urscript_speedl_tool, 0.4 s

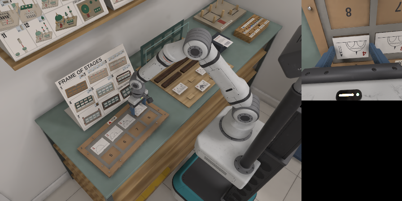R -46 1098 822, 0 100 0, -64 0 -77, 81. Base. Camera 1129, 2 78 62, 100 -2 0

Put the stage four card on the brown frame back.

speedl(in_tool([0.000, 0.000, 0.013, 0.00, 0.00, 0.00]), a=5)
rq_move(81)
set_base([0.000, 0.000, 0.000])
